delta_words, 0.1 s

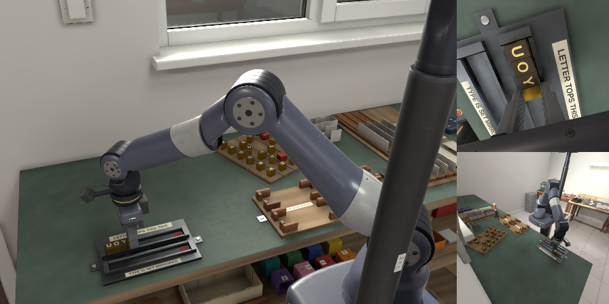R -223 696 773, 1 100 0, -38 0 92, 23. Base. Camera 728, 1 50 86, 100 -1 0

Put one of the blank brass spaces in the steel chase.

R right 0 tipaway 0 open 15 B500500500
